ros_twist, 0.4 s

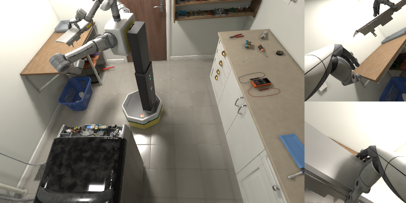R 658 -90 1211, 24 2 -97, 97 0 24, 104, tips 7 -22 128, 25 116 132, 7 114 134, -11 116 130. L 518 271 1085, 61 -22 -76, -72 26 -64, 21, tips 16 -32 134, 26 -69 135, 7 -69 135, -11 -43 71. Base. Camera -713 1248 2017, 25 -58 -78, -95 -30 -9

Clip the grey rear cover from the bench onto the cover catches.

right_twist: {linear: {x: 0.007, y: 0.000, z: -0.108}, angular: {x: -0.02, y: -0.04, z: -0.01}}
right_gripper: {position: 0.104}
right_thumb: {thumb_x: 0.000, thumb_y: -0.001, thumb_z: 0.002}
right_index: {index_x: 0.001, index_y: -0.004, index_z: -0.001}
right_middle: {middle_x: 0.000, middle_y: 0.000, middle_z: 0.000}
right_ring: {ring_x: 0.000, ring_y: 0.000, ring_z: 0.000}
left_twist: {linear: {x: 0.000, y: 0.000, z: 0.000}, angular: {x: 0.00, y: 0.00, z: 0.00}}
left_gripper: {position: 0.021}
left_thumb: {thumb_x: 0.000, thumb_y: 0.000, thumb_z: 0.000}
left_index: {index_x: 0.000, index_y: 0.000, index_z: 0.000}
left_middle: {middle_x: 0.000, middle_y: 0.000, middle_z: 0.000}
left_ring: {ring_x: 0.000, ring_y: 0.000, ring_z: 0.000}
cmd_vel: {linear: {x: 0.000, y: 0.000}, angular: {z: 0.000}}
